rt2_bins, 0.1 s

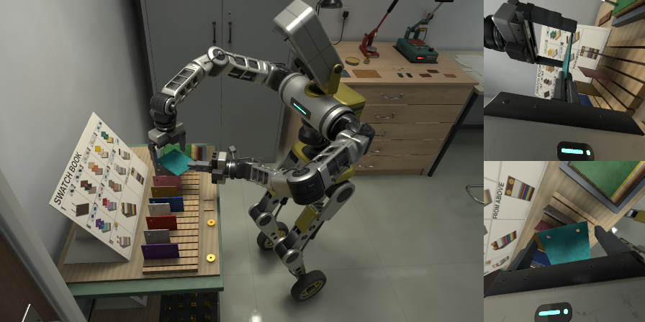R 569 -105 161, 0 0 -100, -93 -37 0, 110. L 517 -34 152, 84 -54 0, 0 0 -100, 2. Base. Camera 801 786 915, -39 -65 -65, -88 47 5

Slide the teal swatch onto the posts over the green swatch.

0 128 128 128 128 128 128 81 128 128 128 128 128 128 255 128 128 128
